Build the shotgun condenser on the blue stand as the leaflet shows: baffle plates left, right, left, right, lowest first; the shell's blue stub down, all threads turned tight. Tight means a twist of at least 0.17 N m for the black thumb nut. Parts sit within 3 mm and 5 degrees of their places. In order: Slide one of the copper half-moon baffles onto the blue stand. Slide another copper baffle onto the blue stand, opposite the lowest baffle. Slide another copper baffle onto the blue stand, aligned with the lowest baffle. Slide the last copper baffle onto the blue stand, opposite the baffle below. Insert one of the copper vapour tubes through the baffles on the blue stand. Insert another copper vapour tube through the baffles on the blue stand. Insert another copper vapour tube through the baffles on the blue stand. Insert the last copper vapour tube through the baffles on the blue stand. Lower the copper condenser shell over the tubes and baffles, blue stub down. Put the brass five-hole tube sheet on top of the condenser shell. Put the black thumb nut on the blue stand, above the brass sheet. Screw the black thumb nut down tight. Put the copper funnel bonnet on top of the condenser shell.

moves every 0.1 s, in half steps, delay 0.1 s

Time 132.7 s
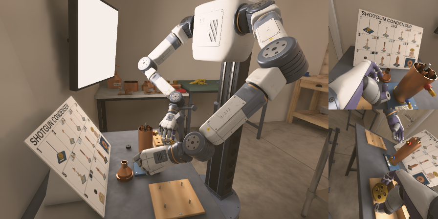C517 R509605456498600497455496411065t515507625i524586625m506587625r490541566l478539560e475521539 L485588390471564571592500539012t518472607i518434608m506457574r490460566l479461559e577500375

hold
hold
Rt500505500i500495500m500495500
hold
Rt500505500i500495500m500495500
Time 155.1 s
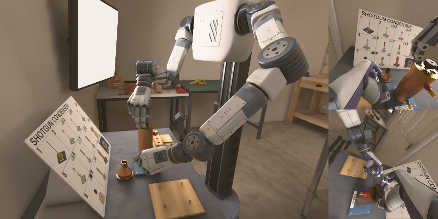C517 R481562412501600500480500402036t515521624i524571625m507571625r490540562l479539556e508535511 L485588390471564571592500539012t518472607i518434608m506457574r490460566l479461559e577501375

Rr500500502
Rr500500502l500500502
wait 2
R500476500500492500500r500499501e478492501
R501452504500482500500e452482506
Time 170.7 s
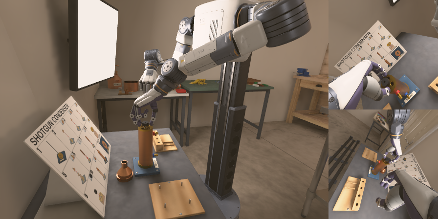C517 R485552469500600499488499401035t515521624i524571625m507572625r490540566l478539560e514543558 L482561412501600500599499517030t515476625i524431625m506431625r490459565l478461560e568480370

L497498500498382501500e447554536
L500500500498380501500
L500500500498384501500e427550556
L501502502499382498500
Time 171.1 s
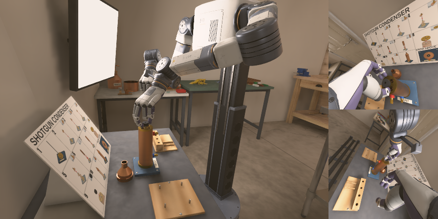C517 R485552469500600499488499401035t515521624i524571625m507572625r490540566l478539560e514543558 L482561412499600500553500585030t515476625i524431625m506431625r490459565l478461560e556492379

L501500502499382498500e431546568
L502502503499396498500t501499500
L500502503499438498500
L501502502500478497500
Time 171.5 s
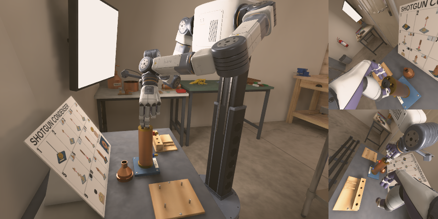C517 R485552469500600499488499401035t515521624i524571625m507572625r490540566l478539560e514543558 L482561412500600499488501599030t515476625i524431625m506431625r490459565l478461560e546500390

hold
hold
L498500501
Li500504500m500505500
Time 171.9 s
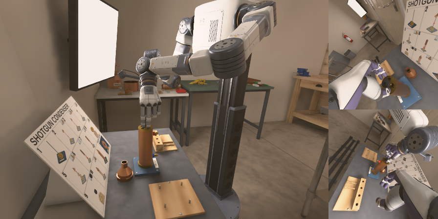C517 R485552468500600499488499401035t515521624i524571625m507572625r490540566l478539560e514543558 L482561412500600499486501599030t515476625i524431625m506431625r490459565l478461560e546500391

hold
L500502500501500502500i500505500m500505500
Li500505500m500505500
Li500505500m500505500
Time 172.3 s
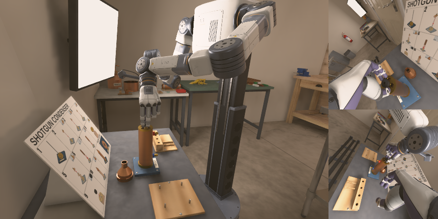C517 R485552469500600499488499401035t515521624i524571625m507572625r490540566l478539560e514543558 L482561412500600500486500599024t515476625i524437625m506437626r490459565l478461560e546500391

Li500505500m500506500
Li500505500m500503500
Li500505500m500500499
Lt500491498i499502499m500504498l501500499
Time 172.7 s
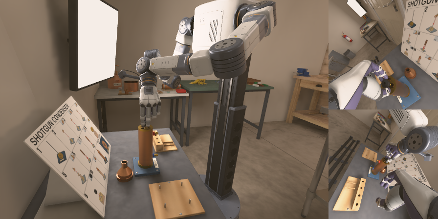C517 R485552468500600499488499401035t515521624i524571625m507572625r490540566l478539560e514543558 L482561412500600500486500599020t515476625i524441626m506440626r490459565l478461560e546500391

Lt501484497i499504498m499507497r500500497l501500497
L500500503500508500500t501485496i498505497m499508497
L498500501500546500500t501486497i499507498m500509497r500500497l501500497
L499500498500590500500r500500497l501500498e539460449
